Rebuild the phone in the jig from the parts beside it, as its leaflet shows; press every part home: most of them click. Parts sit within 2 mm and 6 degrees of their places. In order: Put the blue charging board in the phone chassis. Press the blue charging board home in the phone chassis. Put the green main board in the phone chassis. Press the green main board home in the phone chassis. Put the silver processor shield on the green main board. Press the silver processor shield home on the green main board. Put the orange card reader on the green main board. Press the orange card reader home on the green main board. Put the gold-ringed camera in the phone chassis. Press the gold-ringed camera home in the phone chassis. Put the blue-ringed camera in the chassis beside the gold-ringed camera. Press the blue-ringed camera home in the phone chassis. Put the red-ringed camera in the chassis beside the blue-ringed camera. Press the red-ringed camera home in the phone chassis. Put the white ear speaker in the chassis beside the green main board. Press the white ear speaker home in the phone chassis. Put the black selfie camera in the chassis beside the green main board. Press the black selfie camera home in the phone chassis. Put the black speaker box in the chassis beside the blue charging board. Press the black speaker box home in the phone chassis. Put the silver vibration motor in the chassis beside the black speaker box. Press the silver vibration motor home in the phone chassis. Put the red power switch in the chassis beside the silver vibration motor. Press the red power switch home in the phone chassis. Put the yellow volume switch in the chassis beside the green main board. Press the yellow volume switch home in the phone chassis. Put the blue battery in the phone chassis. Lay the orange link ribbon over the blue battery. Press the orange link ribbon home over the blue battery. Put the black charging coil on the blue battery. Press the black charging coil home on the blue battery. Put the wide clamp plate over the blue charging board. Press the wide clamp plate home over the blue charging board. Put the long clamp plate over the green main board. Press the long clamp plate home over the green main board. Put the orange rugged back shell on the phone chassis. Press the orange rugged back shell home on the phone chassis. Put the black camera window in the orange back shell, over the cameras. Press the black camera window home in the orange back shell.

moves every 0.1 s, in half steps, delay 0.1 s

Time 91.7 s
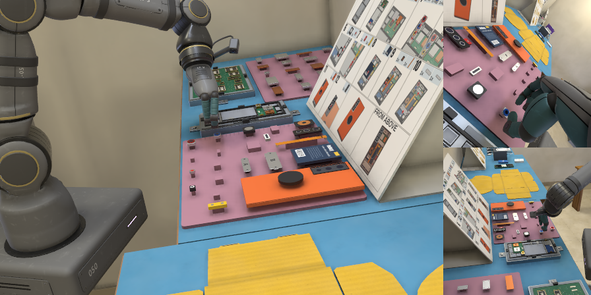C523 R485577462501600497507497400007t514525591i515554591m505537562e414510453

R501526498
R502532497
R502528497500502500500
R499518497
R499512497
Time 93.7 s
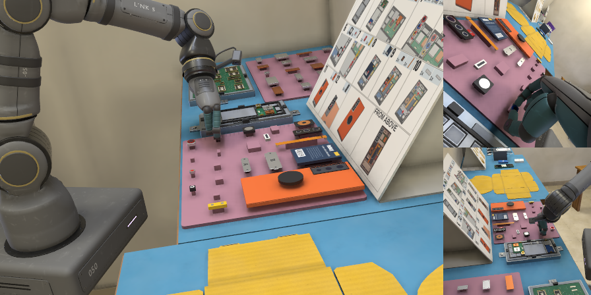C523 R485583462500600498505498400003t515527590i515549591m505536557e416511453

hold
R501494498
R501488498
R501478498
R502472501
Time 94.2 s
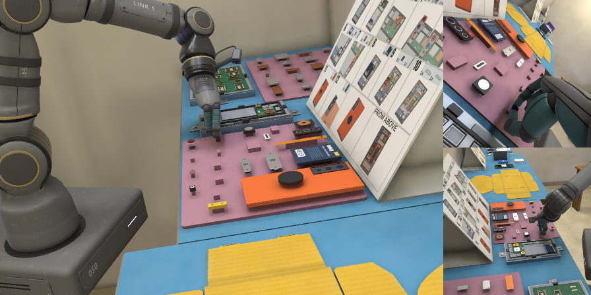C523 R485582462500600498505498400003t515527590i515549591m505536556e416511453

R510464510
R522458526
R542464552
R559476574500498500500
R570494590
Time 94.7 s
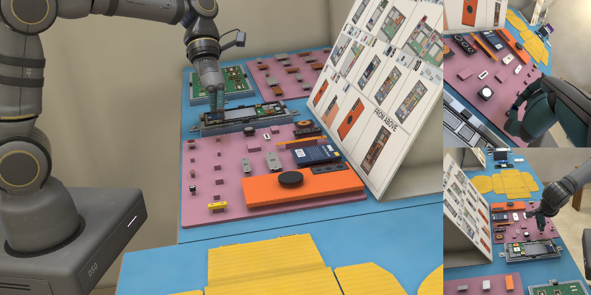C523 R490575467500600498505498400003t515527590i515549591m505536556e418511454

R576506595
R575512597
R575516594
R564520581
R551524564501498498500
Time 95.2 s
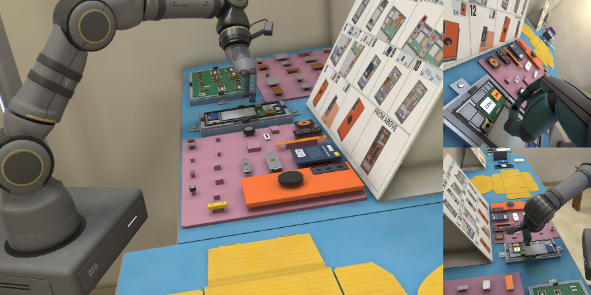C523 R505576487499600497506497400003t515527590i515549591m505536556e437523466

R532518537
R515510518
hold
hold
hold
R500506496504500493500
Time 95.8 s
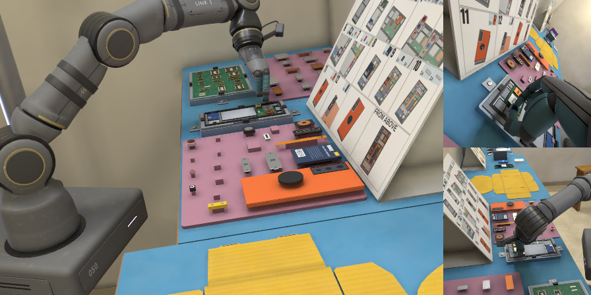C523 R511579493500600498507498400003t515527590i515549591m505536556e444533473

R500512496507502488500
R499514495
R499512497
hold
R500504500t500503500
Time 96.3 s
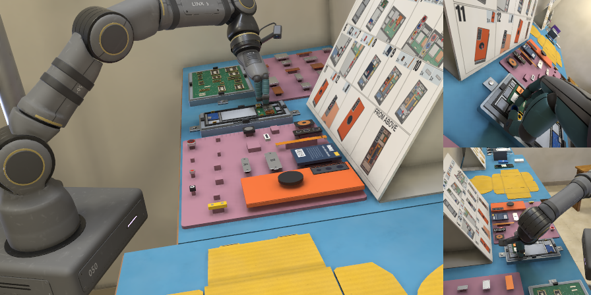C523 R511581493505600500506500400003t515527590i515549591m505536556e442530471

Rt500501500i500499500
Rt500499500i500501500
R499500497t500498500i500502500
Rt500497500
R499500497t500499500i500502500
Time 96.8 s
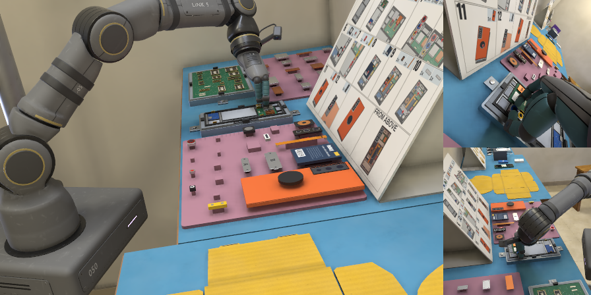C523 R511581493506600500506500400004t515526590i515550591m505536556e442530471

hold
hold
R501494498495500501500i499502501
R502488497491500504500
R504486486483500506500i499502501m500500501
R503490474477500508500i500501500m500500504
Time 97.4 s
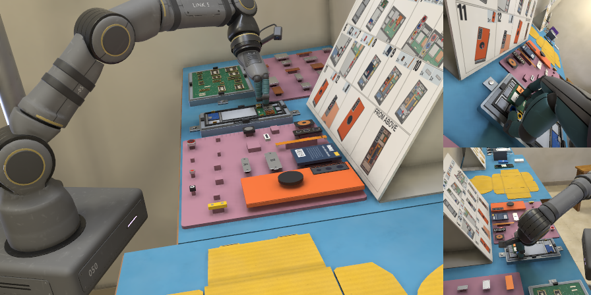C523 R511580493504600497506497400006t515526590i515552592m505536556e442531472

R503498474480500507500m500500505
R502504485m500500505
R500512496
R500516500m500500502
R499520502t500500501
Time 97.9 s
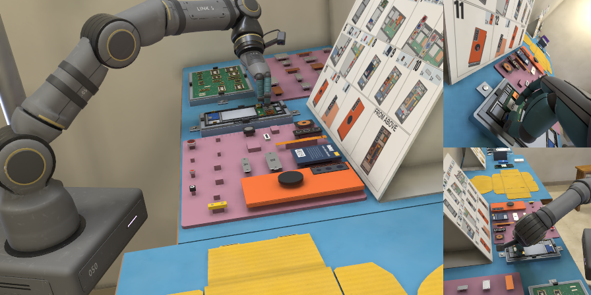C523 R511580490501599487506487401006t515526589i515553592m505536561e444534474

R499524502
Rt500498503
hold
R501518498t499495505
hold
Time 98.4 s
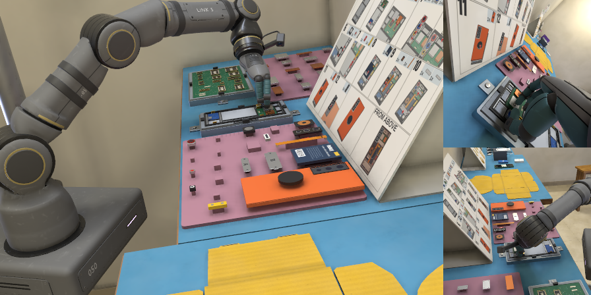C523 R511581490501599488506488401003t515529587i515553592m505536562e444534474

Rt499493506
Rt499492507
R501508494
R502490489t499491508
R495474481t499488508i500502500
R483460474502500501500t499488506
R462454462t499491503
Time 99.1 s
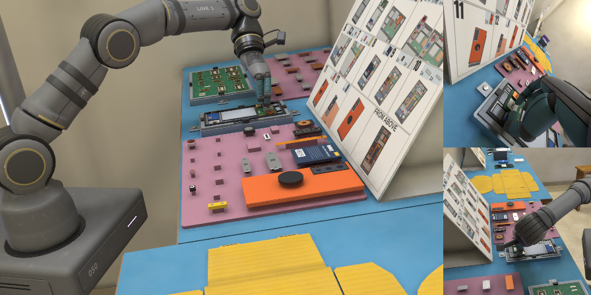C523 R511580489501599488506488401008t515524592i515553592m505536562e444533474

R437460445504500500500t500502498
R420474430506500501500t501506496
R410488420506500501500t501507496
R407496418506500501500
R407500418506500501500
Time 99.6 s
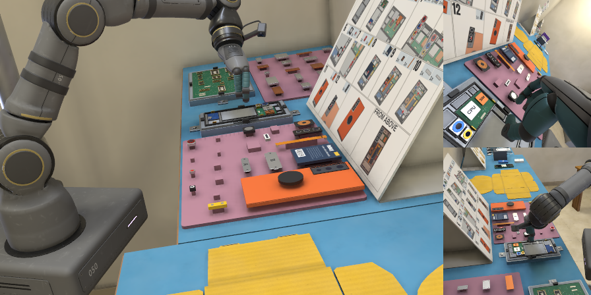C523 R499573479501600491506491401011t514522592i515555592m505536562e431518463

R407504418506500501500t500501499
R407510418506500501500
R414516425506502501500
R428520437505502503500
R452520456505500503500
